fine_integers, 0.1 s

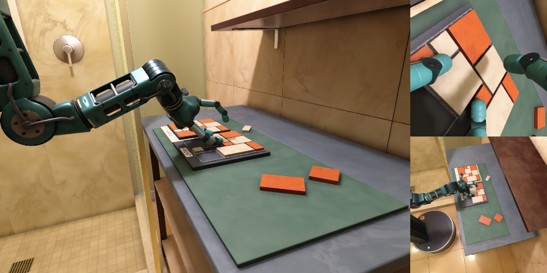R 555 6 59, 80 -10 -59, 18 -90 40, 62, tips 0 -40 153, 33 19 153, -34 20 152. Base. Camera 212 -599 271, 42 85 -31, 89 -46 -5
55494,609,5946,25183,5094,12364,6188,0,-4017,15265,3330,1923,15275,-3385,1954,15246,0,0,0

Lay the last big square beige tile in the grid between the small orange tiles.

55798,868,6732,25189,4438,12060,6570,0,-4569,15365,3357,1952,15282,-3396,1959,15259,-11,0,2
